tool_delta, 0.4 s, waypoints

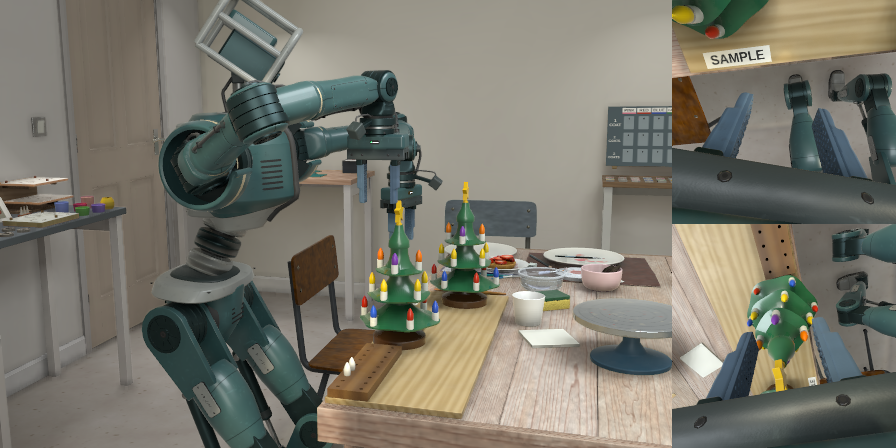R 79 209 1458, 0 100 0, -95 0 32, 50. L 150 351 1777, 0 100 0, -62 0 -79, 55. Base. Camera 535, 0 18 98, 100 2 0

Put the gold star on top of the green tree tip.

R556516501500500501520 L500500500500501500500 B500500500
